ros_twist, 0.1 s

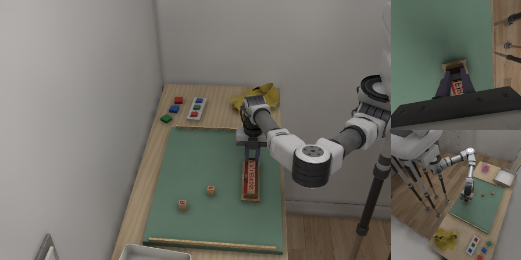R 603 -49 910, -1 -1 -100, -100 1 1, 23. Base. Camera 633 1140 1980, 11 -77 -62, -99 -11 -4

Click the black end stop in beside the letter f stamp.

twist: {linear: {x: 0.000, y: 0.000, z: -0.030}, angular: {x: 0.00, y: 0.00, z: 0.00}}
gripper: {position: 0.000}
cmd_vel: {linear: {x: 0.000, y: 0.000}, angular: {z: 0.00}}
